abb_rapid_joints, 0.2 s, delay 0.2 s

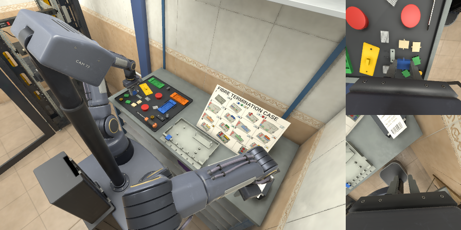R joints 12 -18 -13 115 -23 75 9, 241 -399 251, 0 0 -100, -50 -86 0, 26. L joints 33 24 2 97 -23 50 -107, 405 454 84, 0 0 -100, -100 -2 0, 33. Torso joints 574. Base. Camera -74 -364 902, 48 44 -76, 69 -72 2
T_ROB_R: MoveAbsJ [12.4,-17.9,-13.3,114.5,-23.0,75.0,9.2], vmax, fine, tool0;
T_ROB_R: g_MoveTo 25.8;
T_ROB_L: MoveAbsJ [33.2,24.4,1.6,96.9,-23.3,50.2,-107.1], vmax, fine, tool0;
T_ROB_L: g_MoveTo 32.6;
Set_torso [573.8];
Set_base [0.0,0.0,0.0];

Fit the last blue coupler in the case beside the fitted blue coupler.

T_ROB_L: MoveAbsJ [22.3,19.2,2.5,109.7,-27.0,47.6,-91.3], vmax, fine, tool0;
T_ROB_L: g_MoveTo 22.6;
